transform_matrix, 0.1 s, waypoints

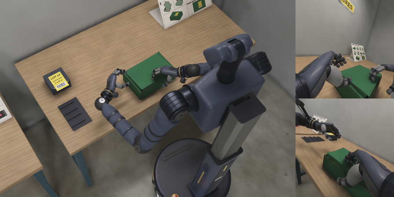R 415 69 888, 10 49 -87, 83 44 35, 59, tips 15 10 124, 21 84 125, 5 84 125, -12 87 122, -27 87 109. L 493 238 942, 8 -89 -44, -88 15 -45, 49, tips 15 -15 124, 21 -79 125, 4 -80 125, -13 -80 122, -28 -82 109. Base. Camera -468 717 2502, 43 -28 -86, -50 -87 4
right matrix: -0.555 0.826 0.102 0.415 0.751 0.444 0.489 0.069 0.358 0.348 -0.866 0.888; gripper: 0.059; thumb: 0.015 0.010 0.124; index: 0.021 0.084 0.125; middle: 0.005 0.084 0.125; ring: -0.012 0.087 0.122; little: -0.027 0.087 0.109
left matrix: -0.469 -0.880 0.076 0.493 -0.422 0.147 -0.894 0.238 0.776 -0.452 -0.441 0.942; gripper: 0.049; thumb: 0.015 -0.015 0.124; index: 0.021 -0.079 0.125; middle: 0.004 -0.080 0.125; ring: -0.013 -0.080 0.122; little: -0.028 -0.082 0.109
base: 0.000 0.000 0.000

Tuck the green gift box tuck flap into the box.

right matrix: -0.533 0.845 0.038 0.413 0.753 0.453 0.478 0.069 0.387 0.283 -0.878 0.879; thumb: 0.015 0.009 0.124; middle: 0.005 0.082 0.125; ring: -0.012 0.084 0.122; little: -0.027 0.086 0.109
left matrix: -0.460 -0.885 0.068 0.493 -0.422 0.150 -0.894 0.237 0.781 -0.441 -0.442 0.942; gripper: 0.050; index: 0.021 -0.080 0.125; ring: -0.013 -0.079 0.122; little: -0.027 -0.082 0.109
base: 0.000 0.000 -0.001
